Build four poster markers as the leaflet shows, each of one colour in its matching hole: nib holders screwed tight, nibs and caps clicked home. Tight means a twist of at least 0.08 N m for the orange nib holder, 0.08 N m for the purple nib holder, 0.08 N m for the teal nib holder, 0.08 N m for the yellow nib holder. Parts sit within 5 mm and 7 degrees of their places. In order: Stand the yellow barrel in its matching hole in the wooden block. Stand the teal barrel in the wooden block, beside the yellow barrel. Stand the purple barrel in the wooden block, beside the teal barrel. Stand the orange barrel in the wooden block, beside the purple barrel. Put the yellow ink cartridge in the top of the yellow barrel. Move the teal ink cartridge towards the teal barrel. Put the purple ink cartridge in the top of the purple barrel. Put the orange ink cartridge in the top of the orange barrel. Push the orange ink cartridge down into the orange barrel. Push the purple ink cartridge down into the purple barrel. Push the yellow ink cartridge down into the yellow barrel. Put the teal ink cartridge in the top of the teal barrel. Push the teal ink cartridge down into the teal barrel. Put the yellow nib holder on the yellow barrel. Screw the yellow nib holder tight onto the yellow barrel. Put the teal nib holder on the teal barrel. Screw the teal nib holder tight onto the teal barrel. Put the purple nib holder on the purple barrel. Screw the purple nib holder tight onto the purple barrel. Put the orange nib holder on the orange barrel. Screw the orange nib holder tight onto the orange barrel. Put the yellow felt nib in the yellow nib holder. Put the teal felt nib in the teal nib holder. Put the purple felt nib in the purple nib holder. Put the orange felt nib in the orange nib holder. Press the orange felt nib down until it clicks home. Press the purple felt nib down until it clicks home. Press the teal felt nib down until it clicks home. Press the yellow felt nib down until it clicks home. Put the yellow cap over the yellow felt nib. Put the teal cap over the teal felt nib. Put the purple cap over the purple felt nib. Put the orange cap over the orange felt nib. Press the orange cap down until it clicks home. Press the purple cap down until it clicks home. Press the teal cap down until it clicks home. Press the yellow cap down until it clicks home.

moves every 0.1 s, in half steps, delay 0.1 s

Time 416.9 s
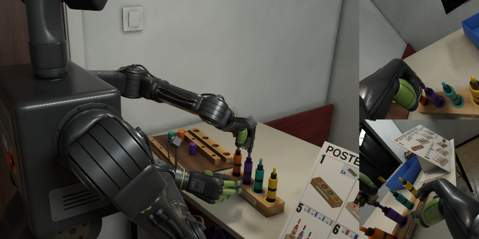C521 R542638489576527559561501421033t515523624i524570625m506571625r490540566l478539559e508628409 L557623509524596515439527426000t521456580i518456623m506456575r490460567l478461560e468576528

L498514501
L498486501i499494502
L499460494500504504500
L510448474500514500500
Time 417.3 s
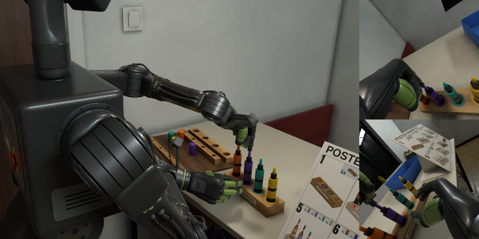C521 R544639490576528559561501421033t515523624i524570625m506571625r490540566l478539559e508628410 L557620510520597514437524426000t521456580i517452625m506456575r490460567l478461560e468574528

L520456452500524500500i500499500e513474494
L525486443500528500500i500499500e519488487
L526510449502524499500i500499500e516504486
L516524467500518500500
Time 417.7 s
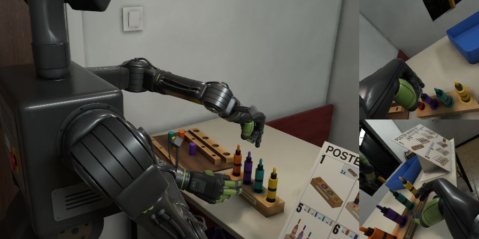C521 R543638490576527559561501421033t515523624i524570625m506571625r490540566l478539559e508628409 L563616499523597510425524439000t521456580i518454624m506456575r490460567l478461560e472572526

L506524484500512500500i500498501
L500514496i500498501
hold
hold
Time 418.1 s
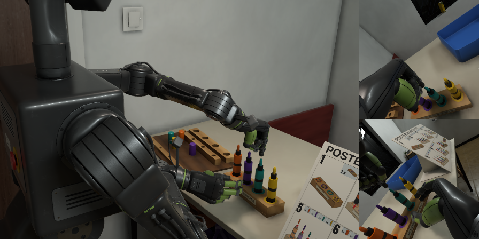C521 R543639490576528559561501421033t515523624i524570625m506571625r490540566l478539559e508628409 L563620498523597509422524443000t521456580i518453624m506456575r490460567l478461560e472574526

hold
L499500498499500498500
L499502498
L499504498
L498508496
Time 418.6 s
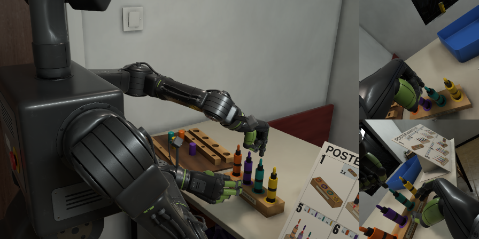C521 R543639490576528559561501421033t515523624i524570625m506571625r490540566l478539559e508628409 L563620498524597509422524443000t521456580i518452625m506456575r490460567l478461560e471575526

L498534496
L499556498
L497552499
L495548498i499496501
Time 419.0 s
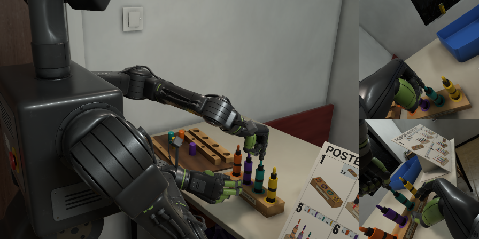C521 R543638489576527559561501421033t515523624i524570625m506571625r490540566l478539559e508628409 L564623497527596509422527443000t521456580i518456623m506456575r490460567l478461560e471578525

L496534500e503506497
L496516502e499494503
L498490501499504507500e498484505
L502462495500508504500e500478504
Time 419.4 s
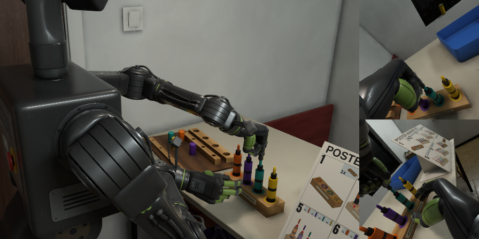C521 R543639490576527559561501421033t515523624i524570625m506571625r490540566l478539559e508628410 L564623497525597508422525443000t521457580i518455623m506456575r490460567l478461560e471575526

L516446471500516500500i499495502e508470499
L526452449501524497500i499497501
L528482444502524499500
L527512451500520500500i500499500
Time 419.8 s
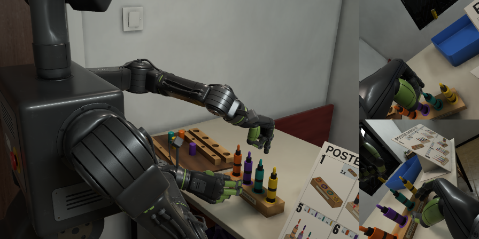C521 R543638490576527559561501421033t515523624i524570625m506571625r490540566l478539559e508628409 L568615491525597505415525454000t521456580i517453624m506456575r490460567l478461560e474571524

L518528470500516500500
L507526486500510500500
L500514496i500498501
Li500498501
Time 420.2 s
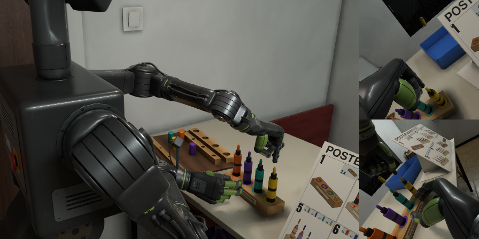C521 R543639490576528559561501421033t515523624i524570625m506571625r490540566l478539559e508628409 L571620485525597503410524463000t521456580i518454624m506456575r490460567l478461560e476574522

hold
hold
L499500498
L497502499
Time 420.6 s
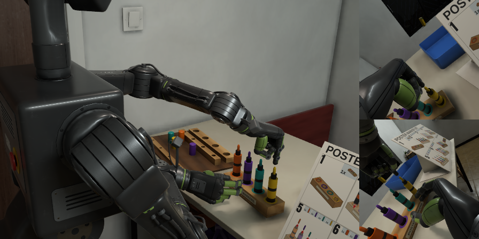C521 R543639490576528559561501421033t515523624i524570625m506571625r490540566l478539559e508628409 L571620485525597502410524463000t521456580i518453624m506456575r490460567l478461560e476574522

L497502499
L499508498
L499534498
L498558496e498528495
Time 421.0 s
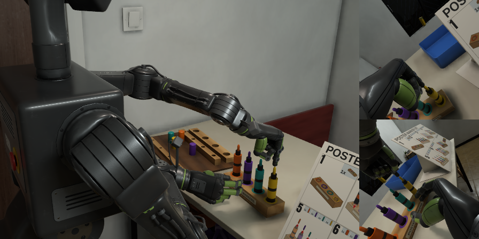C521 R543638490576527559561501421033t515523624i524570625m506571625r490540566l478539559e508628409 L571623485526597502411525463000t521456580i518454624m506456575r490460567l478461560e475576522

L497552497
L496546500i499496501
L496524502
L496496502
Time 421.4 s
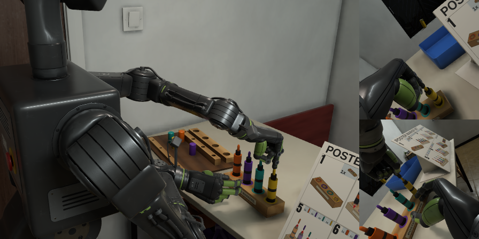C521 R543638489576527559561501421033t515523624i524570625m506571625r490540566l478539559e508628409 L571623485527596502411526463000t521457580i518455623m506456575r490460567l478461560e475576522

L500470500
L499450498i499496501e503468503
L496456495i499497501
Li500498501
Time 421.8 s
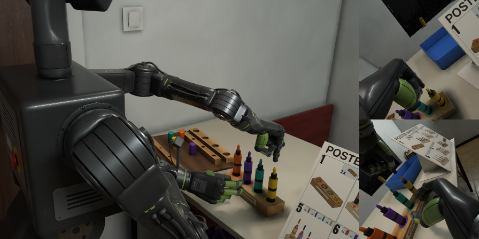C521 R543638490576528559561501421033t515523624i524570625m506571625r490540566l478539559e508628409 L571616485525597502410524463000t521457580i518454624m506456575r490460567l478461560e476572522

hold
hold
hold
hold
